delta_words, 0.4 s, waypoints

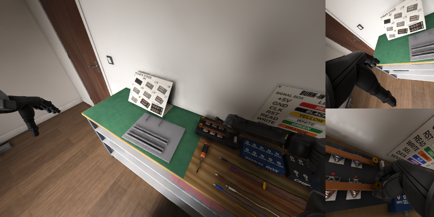R 425 582 423, 0 100 1, 88 0 47, 16, tips 10 25 105, 20 53 105, 5 53 106, -8 35 47, -19 34 43. L -377 259 242, 0 100 0, 13 0 -99, 81, tips 13 10 103, 18 -89 104, 3 -90 105, -11 -90 102, -24 -88 86. Base. Camera 664, 0 65 76, 100 0 0

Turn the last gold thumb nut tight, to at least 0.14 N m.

R right 0 ccw 43 open 10t501495499i500506500m500506499r500499503l500500501 L right 0 tipaway 0 B500500500
